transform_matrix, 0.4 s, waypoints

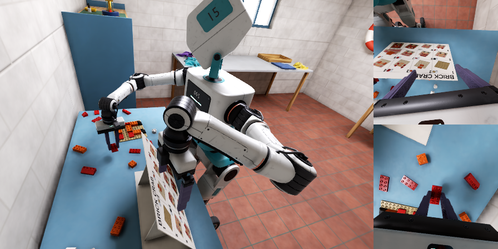R 524 -155 832, 1 1 -100, 100 7 1, 31. L 420 339 1070, 0 0 -100, 0 100 0, 128. Base. Camera 582 623 1533, -44 -68 -58, -88 47 12
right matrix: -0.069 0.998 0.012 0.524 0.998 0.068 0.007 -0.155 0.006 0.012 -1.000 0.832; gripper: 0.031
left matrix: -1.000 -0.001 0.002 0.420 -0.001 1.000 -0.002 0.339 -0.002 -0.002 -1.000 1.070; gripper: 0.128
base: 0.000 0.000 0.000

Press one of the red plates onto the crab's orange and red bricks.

right matrix: 0.021 1.000 0.003 0.483 1.000 -0.021 0.004 -0.264 0.004 0.003 -1.000 0.829; gripper: 0.000
left matrix: -1.000 -0.001 0.003 0.420 -0.001 1.000 -0.001 0.339 -0.003 -0.001 -1.000 1.070
